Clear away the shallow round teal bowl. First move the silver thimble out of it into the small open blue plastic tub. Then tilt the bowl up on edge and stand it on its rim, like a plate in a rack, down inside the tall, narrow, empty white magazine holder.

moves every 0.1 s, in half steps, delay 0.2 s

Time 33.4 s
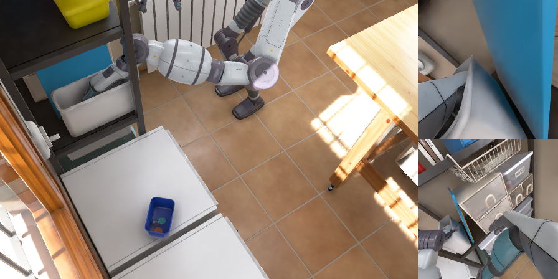C559 R468770551501558419406529519119t521486652i530630654m506630655e423689663 L424812469493598481582516555119t522516651i531360649m506354652e562788491

L500484500
L499468502498500500500
L500448502494500501500
L502436501492500502500
L502430500488502503500t500501500e497472486
L500434502486502503500e499472486
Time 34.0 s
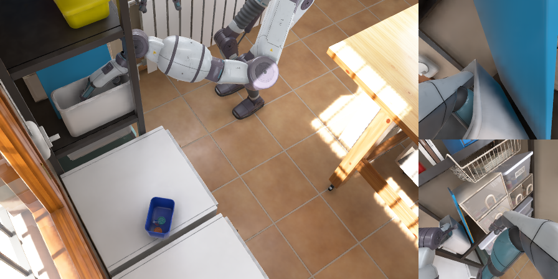C559 R468771550501558419406529519119t521486652i530630654m506630655e423689662 L424806469493598479582517554119t521516651i531360649m506355652e561786490

L499432502489502505500
L499434504493504506500
L499430506494506508500
L502432510496506507500
L511438518503508505500
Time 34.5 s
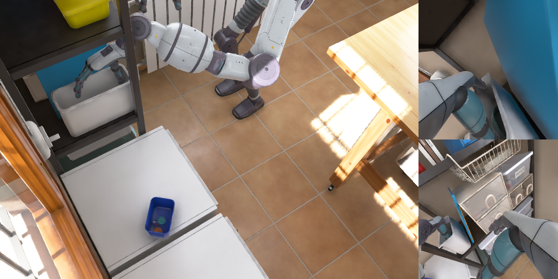C559 R468771551502558419406529519119t521486652i530630654m506630655e423689663 L424787469488595470582526550119t521517651i531360649m506355652e561780487

L520446524509508502500e513478486
L535462533511508502500e524484488
L544482539514508499500e533496490
L541496533514506499500e531502492
L530500523512504499500
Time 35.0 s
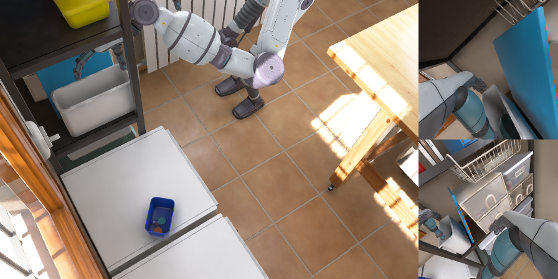C559 R468770551502558419406529519119t521486652i530630654m506630655e423689663 L428771475482595474584529545119t521517651i531359649m506355652e564775484

L515500513
hold
hold
hold
L513498509
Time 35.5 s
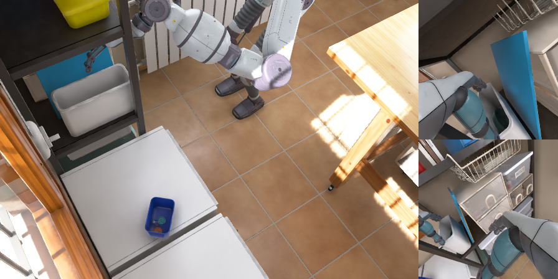C559 R468770551502558419406529519119t521486652i530630654m506630655e423689663 L435770481481597482586525544119t521517651i531359649m506355652e569776483

L529494520
L551490531
L566486544
L574484550
L573484548i500498499e551488490
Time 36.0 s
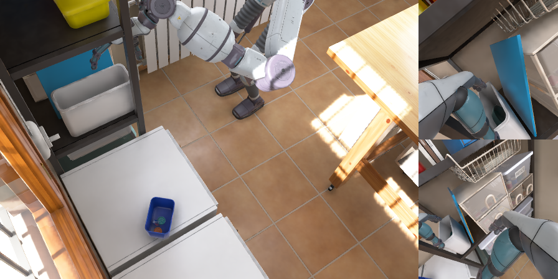C559 R468771551502558419406529519119t521486652i530630654m506630655e423689663 L441769485481596482586525544119t521517651i532359649m506355652e574776482

L556488536
L537494524
L517500510
L503498503
hold
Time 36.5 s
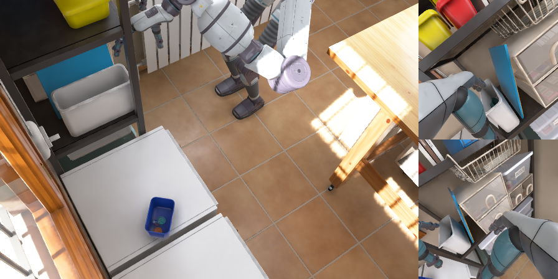C559 R469770551502558419406529519119t521486652i530630654m506630655e423689663 L457766496481596481586526544119t521517651i532359649m506355652e585775481

L500500500
hold
hold
hold
hold
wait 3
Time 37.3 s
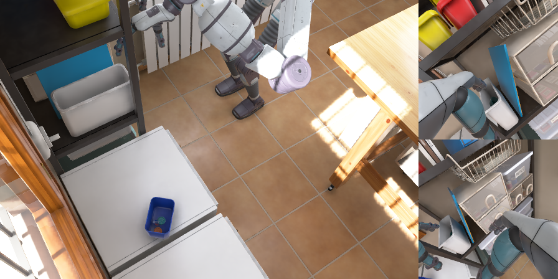C559 R468770551501558419406529519119t521486652i530630654m506630655e423689662 L458766496481597482586525544119t522517651i532359649m506355652e585774480

hold
hold
hold
hold
hold
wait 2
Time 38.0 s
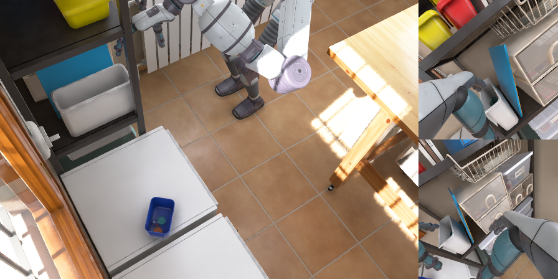C559 R468770551501558419406529519119t521486652i530630654m506630655e423689662 L458766496481597482586525544119t522517651i532359649m506355652e585774480

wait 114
Lt500499500
hold
hold
Lt500498501
hold
hold
Lt500502499
Lt500502499
hold
Lt500499500
Lt500498501
Lt500498501
hold
Lt500502499
hold
Lt500501499
Lt500499501
Lt500497501
Lt500498501
Lt500501500
Lt500501500
Lt500502499
hold
hold
Lt500499500
Lt500498501
hold
hold
Lt500502499
hold
hold
Lt500499500
done
